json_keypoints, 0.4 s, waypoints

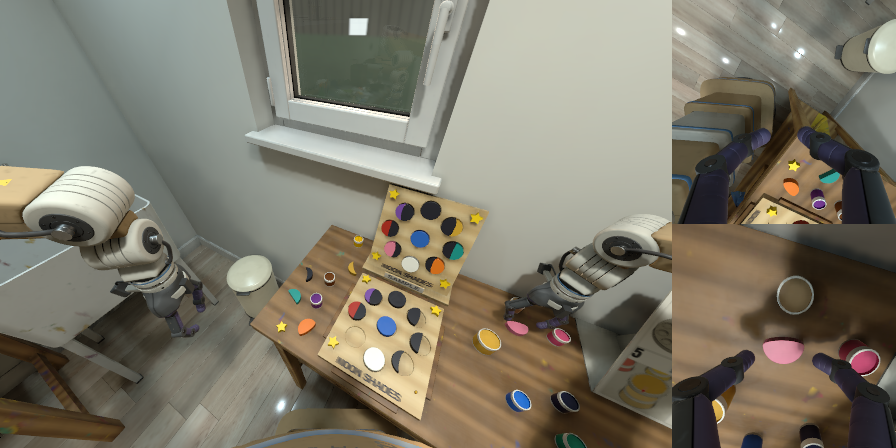R 350 -483 46, 0 0 -100, -28 -96 0, 57, tips 0 -37 146, 0 37 147. L 308 300 147, 0 0 -100, 99 13 0, 27, tips 0 22 146, 0 -21 147. Base. Camera 100 0 622, 73 1 -69, 1 -100 0
{"right": {"points": [350.5, -483.3, 166.2, 361.1, -446.1, 46.2, 339.4, -520.4, 46.2], "thumb": [0.0, -37.5, 146.0], "index": [0.0, 36.6, 146.7]}, "left": {"points": [308.7, 299.6, 267.1, 331.5, 302.6, 147.0, 285.4, 296.7, 147.1], "thumb": [0.0, 21.8, 146.3], "index": [0.0, -21.3, 147.2]}, "base": [0.0, 0.0, 0.000]}

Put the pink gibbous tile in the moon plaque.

{"right": {"points": [350.6, -480.3, 166.5, 361.3, -442.9, 46.6, 339.5, -517.3, 46.5], "thumb": [0.0, -37.6, 146.0], "index": [0.0, 36.7, 146.7]}, "left": {"points": [308.3, 300.3, 266.8, 331.6, 303.3, 146.8, 285.1, 297.4, 146.8], "thumb": [0.0, 22.2, 146.3], "index": [0.0, -22.3, 147.8]}, "base": [-0.1, -0.2, 0.001]}
